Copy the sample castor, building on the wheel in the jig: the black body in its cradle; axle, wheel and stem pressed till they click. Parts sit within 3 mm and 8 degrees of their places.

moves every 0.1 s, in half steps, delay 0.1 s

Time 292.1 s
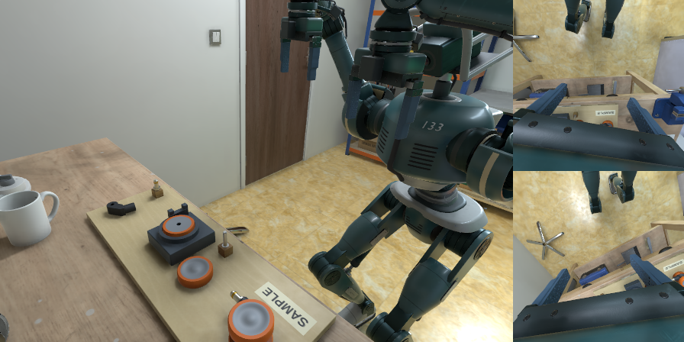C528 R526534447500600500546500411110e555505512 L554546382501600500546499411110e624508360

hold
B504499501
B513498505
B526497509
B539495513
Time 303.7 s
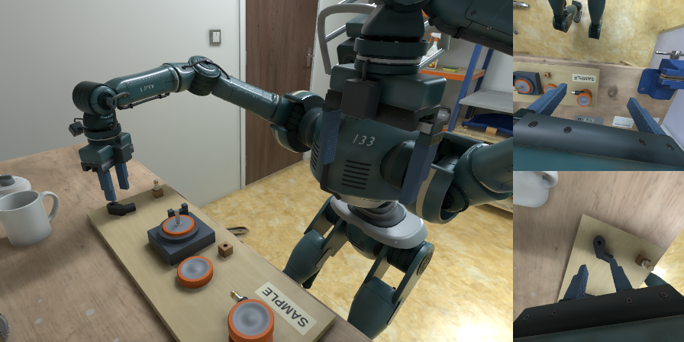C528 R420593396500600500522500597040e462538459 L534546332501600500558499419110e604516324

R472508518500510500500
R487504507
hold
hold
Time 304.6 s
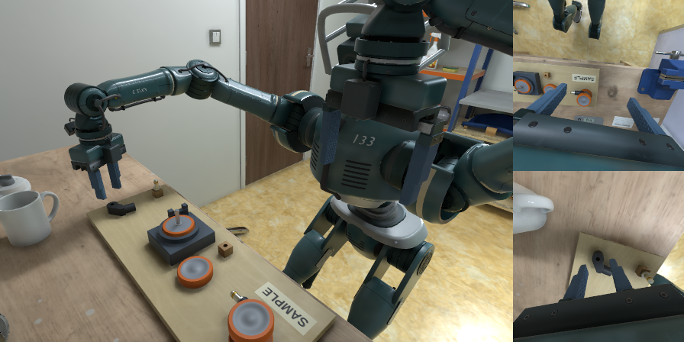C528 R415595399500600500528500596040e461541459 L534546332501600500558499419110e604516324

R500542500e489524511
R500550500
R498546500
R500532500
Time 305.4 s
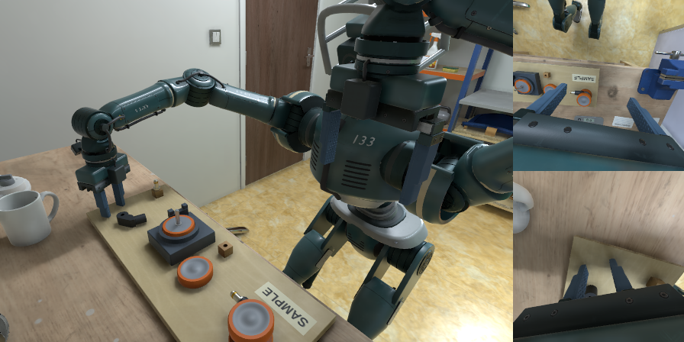C528 R415607399499600500529500596040e458546460 L534546332501600500558499419110e604516324

hold
R505488494500502500500
R511476489
R524456476500506500500
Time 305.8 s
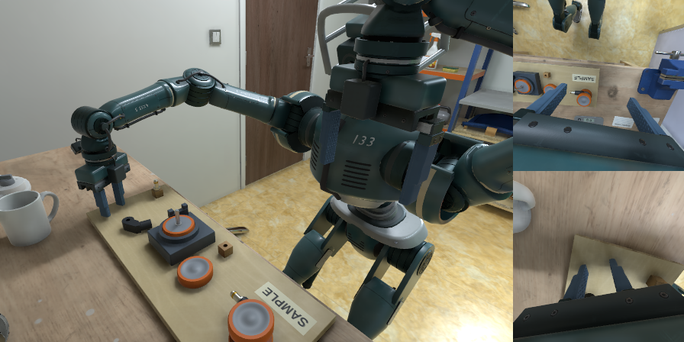C528 R416604398499600500530500595040e459545460 L534546332501600500558499419110e604516324

R539446463500508500500
R553454448500510500500
R557472443500512498500
R544486454500510498500
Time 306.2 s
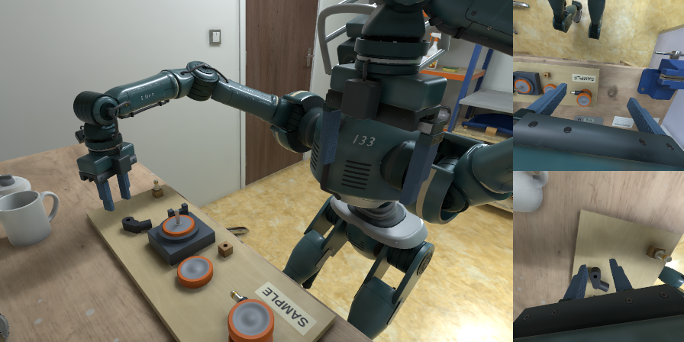C528 R424596389499600500536500593040e461541456 L534546332501600500558499419110e604516324

R529494472500506500500
R513498489
R504498496
hold
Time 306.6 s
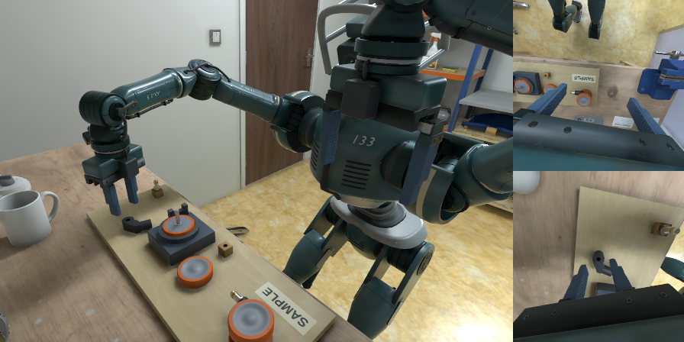C528 R430594384500600500540500592040e463539452 L534546332501600500558499419110e604516324

hold
R500512500
R500526500
R498542500500502500500
R498552500
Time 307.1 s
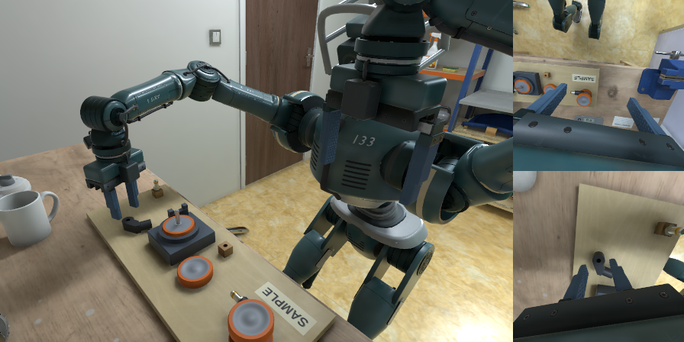C528 R430598384499600500540500592040e462540452 L534546332501600500558499419110e604516324

R500546502
R500532502
R500516500
hold
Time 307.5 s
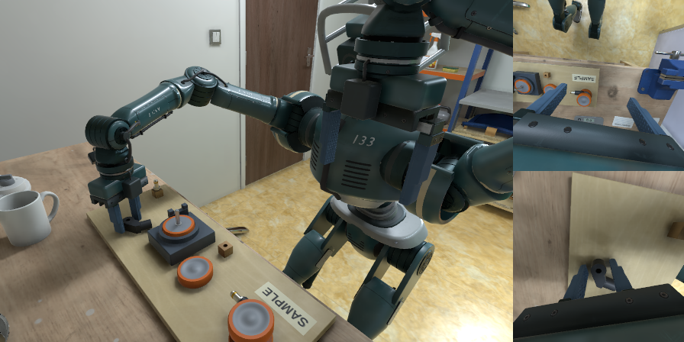C528 R430607384500600500540500591040e461544452 L534546332501600500558499419110e604516324

hold
hold
R500500500500500500460
hold
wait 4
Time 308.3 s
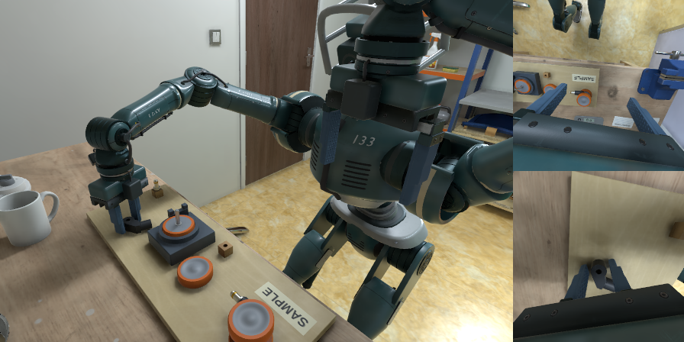C528 R430607384500600500540500591033e461544452 L534546332501600500558499419110e604516324

hold
hold
R500492500
R500480500
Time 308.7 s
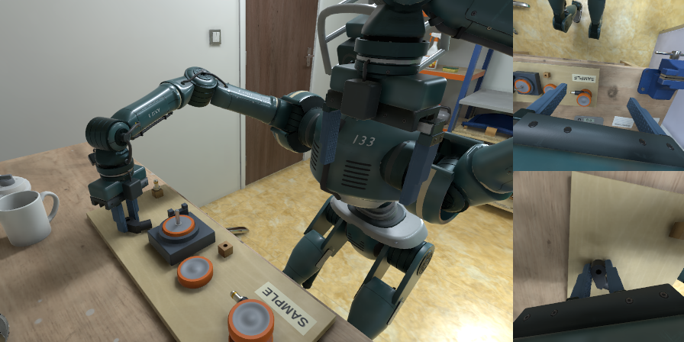C528 R430607384500600500540500591025e461544452 L534546332501600500558499419110e604516324

R500460500
R500434500
R506416497500490500500
R517410493500470500500
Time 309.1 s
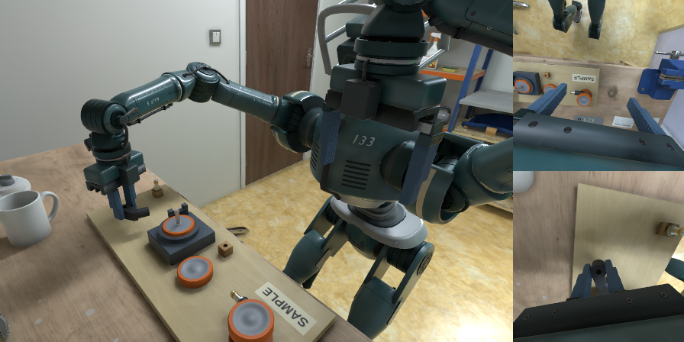C528 R430593384499600499538501592025e463539452 L534546332501600500558499419110e604516324

R531426489502450500500e519468490
R541452486502430498500e517476493
R548478484502420498500
R550494482500416500500
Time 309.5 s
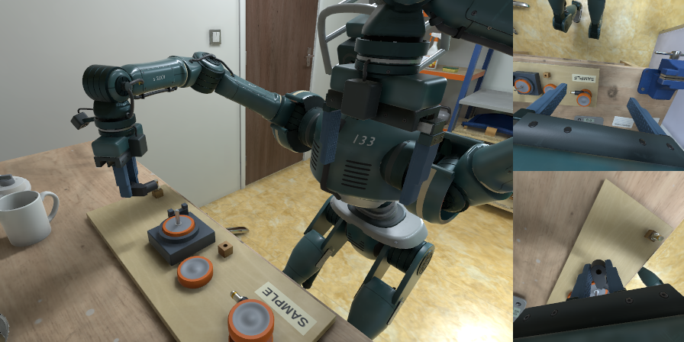C528 R437582382500600501499499600025e466535451 L534546332501600500558499419110e604516324

R552500482500416500500
R550502482500418500500
R550504482500416498500
R550504482500416500500
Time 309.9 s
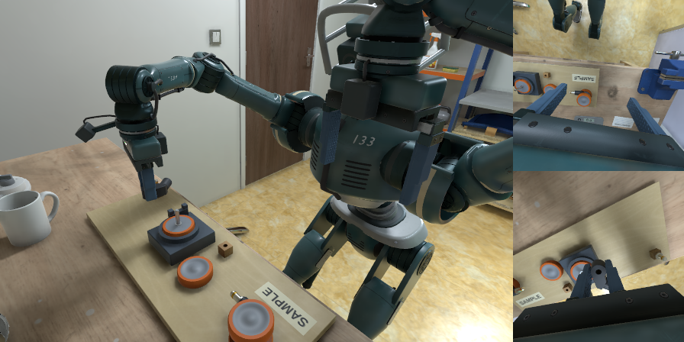C528 R448582378499600501440499580025e466534451 L534546332501600500558499419110e604516324

R550504482500418500500
R548502482500420500500
R539502485500432500500
R529502488500452500500e505496492
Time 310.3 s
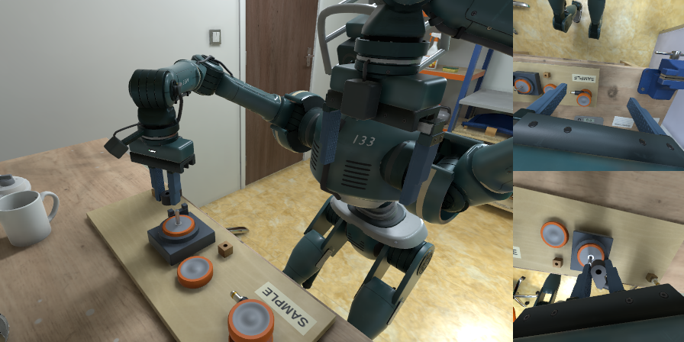C528 R459583374498600500404498527025e466536448 L534546332501600500558499419110e604516324

R517502493500472500500
hold
R500500500500498500500
hold
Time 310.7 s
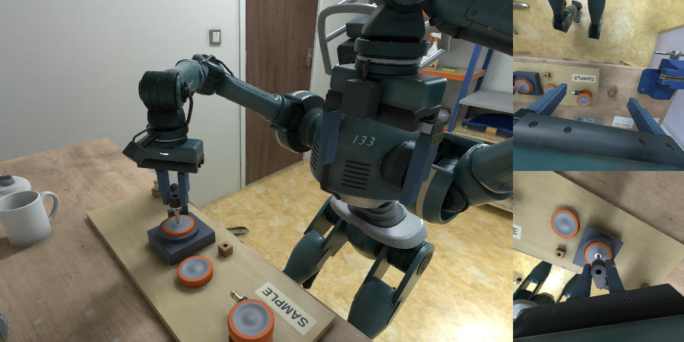C528 R461583373498600500401498514025e466535448 L534546332501600500558499419110e604516324

hold
R500508500
R500516500502502500500
R500522500
R500526500
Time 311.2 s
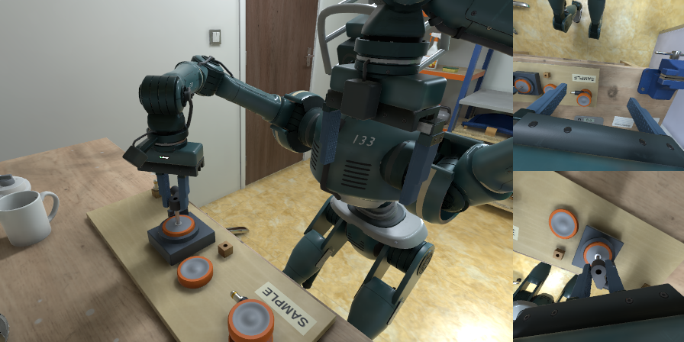C528 R461585373498600501401498515025e466536448 L534546332501600500558499419110e604516324

R500532500
R500536500
R500532500
R500524500
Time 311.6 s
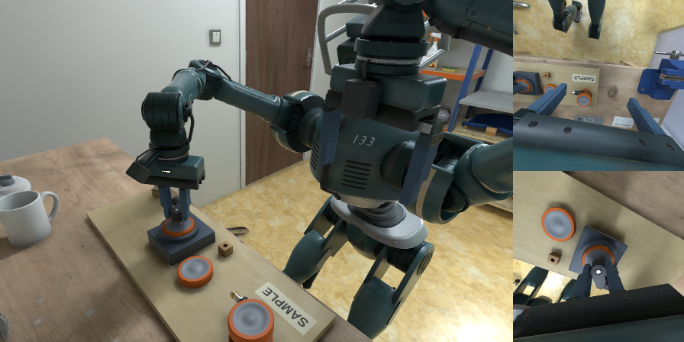C528 R461593373498600501401498515025e464539448 L534546332501600500558499419110e604516324

R500512500
hold
hold
R500500500500500500540
R500500500500500500540
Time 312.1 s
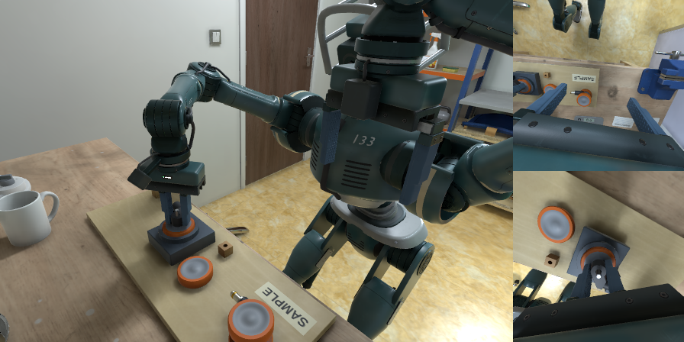C528 R461595373498600501401498515025e464540448 L534546332501600500558499419110e604516324

R500498500500500500540
R500496500500500500540
R500484500500500500538
R500472498500498500500
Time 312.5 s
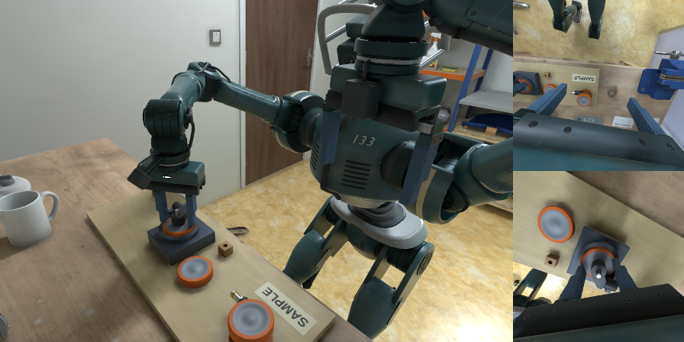C528 R461594373498600501401498515053e464540448 L534546332501600500558499419110e604516324

R507454489500492500500
R514450473500482498500
R529486446500464498500
R539528425498450498500
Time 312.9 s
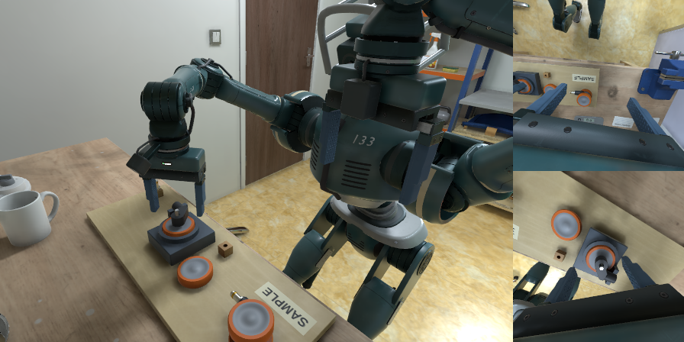C528 R464585369499600501400499505082e467538441 L534546332501600500558499419110e604516324

R541548421500446498500
R536544431500452500500
R526532450498466500500
R517520469498478500500
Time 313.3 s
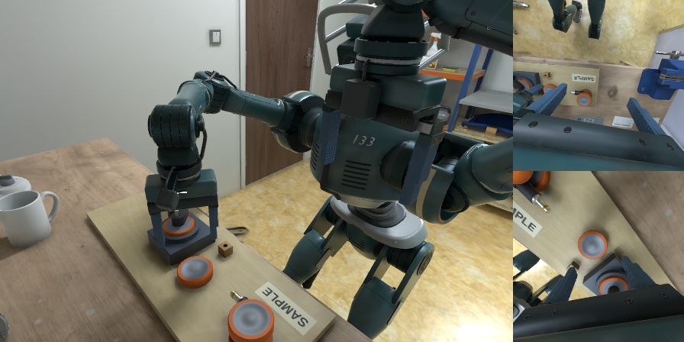C528 R471593355500600501404500471082e471543429 L534546332501600500558499419110e604516324

R507510485
hold
hold
hold
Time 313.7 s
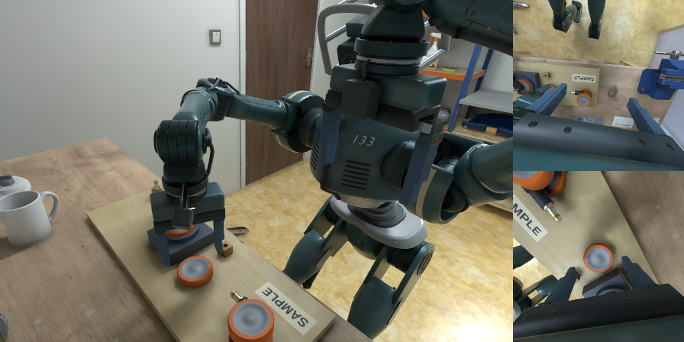C528 R474596350500600500407500462082e473545425 L534546332501600500558499419110e604516324

hold
R500510500
R500522500500500498500
R500538502
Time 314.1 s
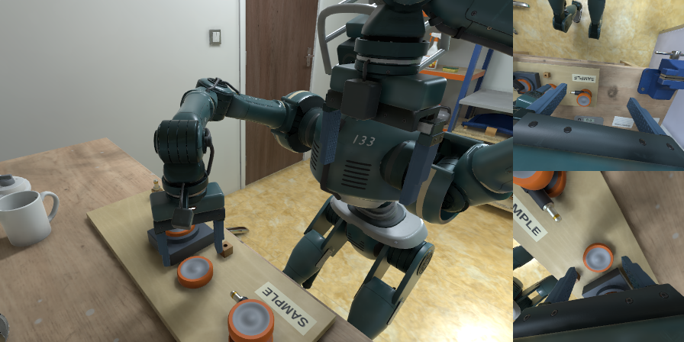C528 R473597350500600500407500462082e473546426 L534546332501600500558499419110e604516324

R500546502
R502542500
R502530500
R500514500
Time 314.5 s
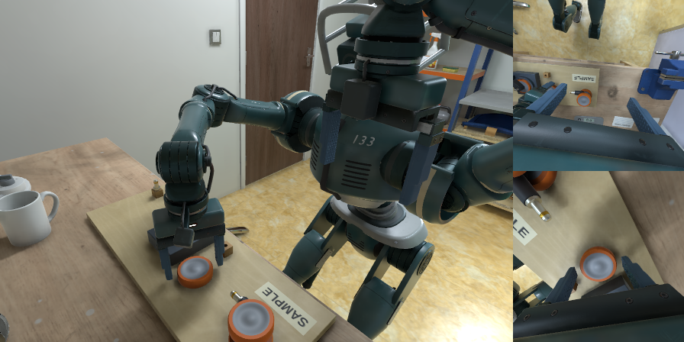C528 R473605351501600500407501462082e471550426 L534546332501600500558499419110e604516324

hold
hold
hold
R500500500500500500460
R500500500500500500460
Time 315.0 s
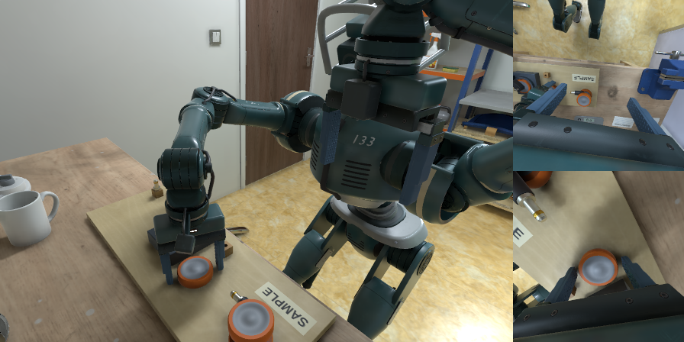C528 R473607351501600500407501462082e471551426 L534546332501600500558499419110e604516324

R500500500500500500460
R500500500500500500460
R500500500500500500460
R500500500500500500490
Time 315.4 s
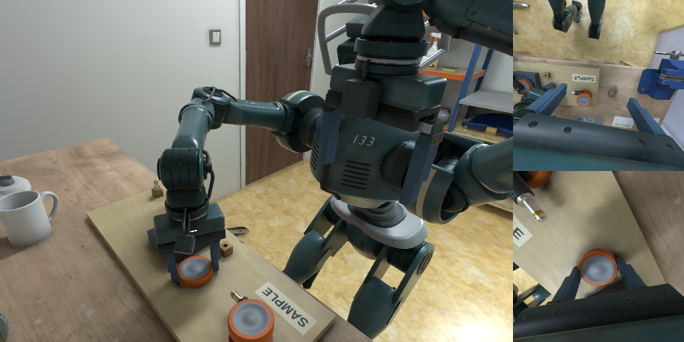C528 R473607351500600500407501462064e471551426 L534546332501600500558499419110e604516324

R500494500500500500490
R500482500500500500490
R500458498
R500434500
R498414504500498500500e518456502
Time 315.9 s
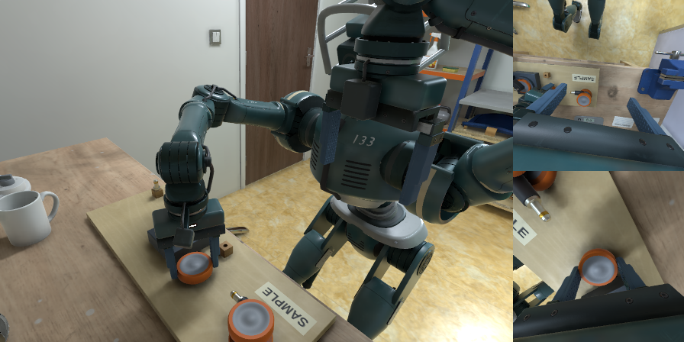C528 R473603350501600500407501462064e472549426 L534546332501600500558499419110e604516324

R495404510500494500500
R483420531500484500500
R466458563500468500500
R455488582500458500500
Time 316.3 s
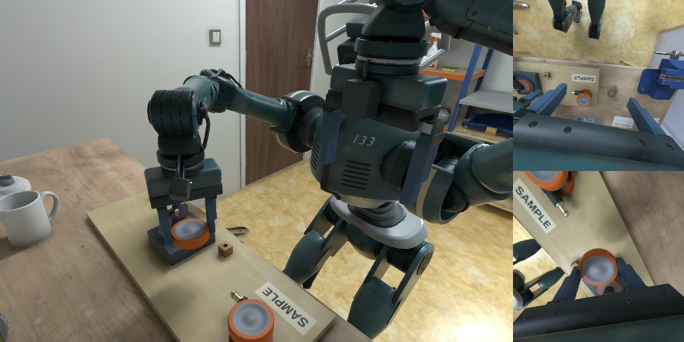C528 R472584354500600500410500457064e474540428 L534546332501600500558500419110e604516324

R455500582500458500500
R466504565502466500500
R478506544502478500500
R488504525500488500500
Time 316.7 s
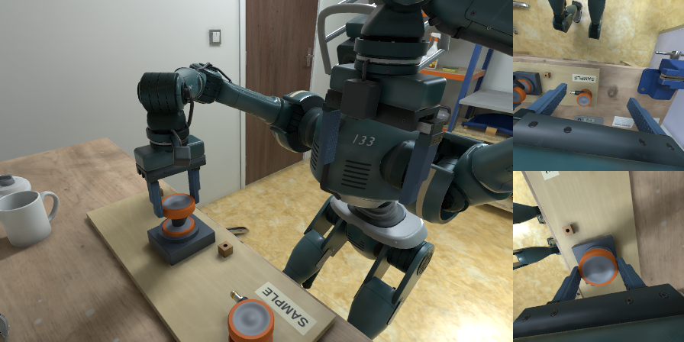C528 R463583370500600500426500433064e465540444 L534546332501600500558499419110e604516324

hold
hold
hold
R498508500502500498500
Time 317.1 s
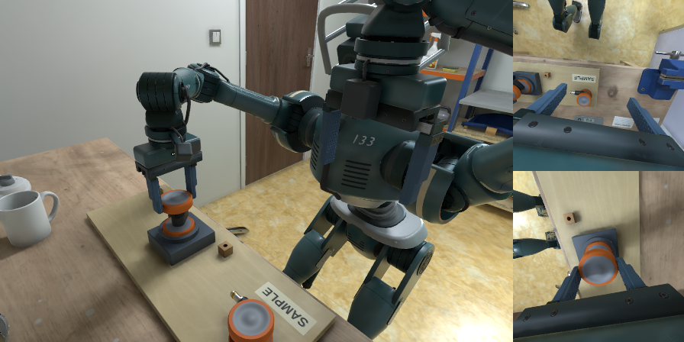C528 R461584373500600500430500429064e463541448 L534546332501600500558499419110e604516324

R498516500
R500522500
R500522500
R500522500
